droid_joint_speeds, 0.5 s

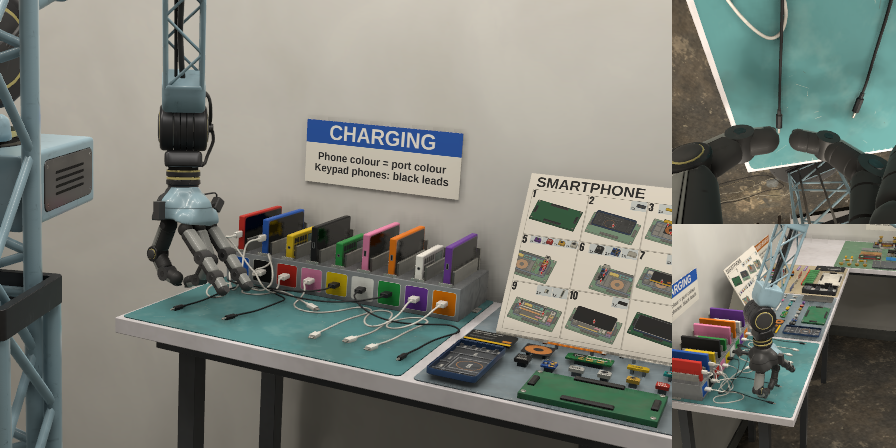R joints 19 52 12 110 -29 27 136, 637 -107 46, -9 -4 -100, -50 -86 8, 9, tips 0 -17 158, 30 124 158, 0 15 160, -30 124 157. Torso joints 644. Camera -938 -542 495, 97 10 -20, 12 -99 5

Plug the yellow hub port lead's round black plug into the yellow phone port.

[-0.05, 0.11, -0.06, -0.04, -0.02, -0.08, -0.01, 0.94, 0.000, 0.000, 0.000, 0.000, 0.000, 0.000, 0.000, 0.000, 0.000, 0.000, 0.000, 0.000, 0.000]
